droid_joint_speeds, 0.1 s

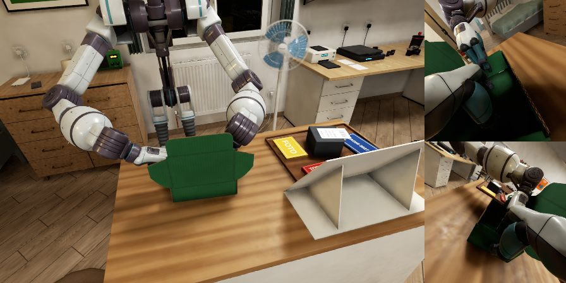R joints 58 33 -56 79 97 -61 -58, 712 -53 49, 3 22 -98, 11 97 22, 5, tips 22 41 152, 24 77 154, 9 55 82. L joints 55 20 -41 68 76 -83 -64, 736 68 22, -4 0 -100, 1 100 0, 61, tips 21 -2 153, 21 -113 154, 9 -54 91. Torso joints 564. Base. Camera 1359 -29 640, -80 16 -57, 23 97 -5

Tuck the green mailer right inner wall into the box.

[0.00, 0.00, 0.00, 0.00, 0.00, 0.00, 0.00, 1.00, 0.005, 0.015, -0.010, 0.005, -0.015, -0.009, 0.000, 0.000, 0.000, 0.00, 0.00, 0.00, 0.00, 0.00, 0.00, 0.00, 0.51, 0.000, 0.000, 0.000, 0.000, 0.000, 0.000, 0.000, 0.000, 0.000, 0.000, 0.000, 0.000, 0.00]
